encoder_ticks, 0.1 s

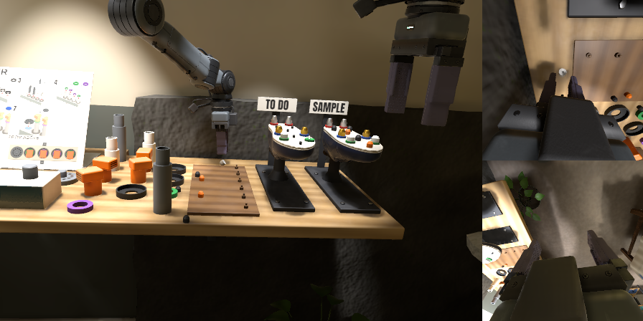R joints 20 -6 -16 82 0 -103 17, 525 -101 286, 0 0 -100, 0 -100 0, 94. L joints 4 2 55 66 -6 -68 -60, 293 540 53, 7 -2 -100, -19 -98 0, 27. Torso joints 710. Base. Camera 239 -600 345, 10 96 -27, 99 -8 6
2270,1982,1870,2984,2044,881,2241,94,2089,2071,2670,2794,1984,1279,1362,27,710,0,0,2048

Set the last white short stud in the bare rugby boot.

2270,1982,1870,2984,2044,881,2241,94,2090,2073,2670,2788,1984,1283,1362,27,710,0,0,2048
